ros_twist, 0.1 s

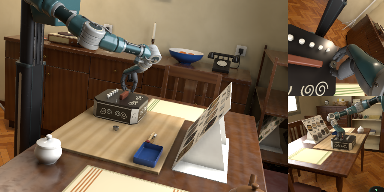R 460 85 880, 1 -1 -100, -99 17 -1, 30, tips 15 24 124, 24 69 126, 6 69 125, -10 40 64, -22 39 57. Base. Camera 1134 -1366 1321, -36 89 -28, 90 41 13

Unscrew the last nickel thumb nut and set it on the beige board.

twist: {linear: {x: 0.002, y: -0.001, z: 0.016}, angular: {x: 0.00, y: -0.01, z: -2.24}}
gripper: {position: 0.030}
thumb: {thumb_x: 0.000, thumb_y: 0.000, thumb_z: 0.000}
index: {index_x: 0.000, index_y: 0.000, index_z: 0.000}
middle: {middle_x: 0.000, middle_y: 0.000, middle_z: 0.000}
ring: {ring_x: 0.000, ring_y: 0.000, ring_z: 0.000}
little: {little_x: 0.000, little_y: 0.000, little_z: 0.000}
cmd_vel: {linear: {x: 0.000, y: 0.000}, angular: {z: 0.00}}
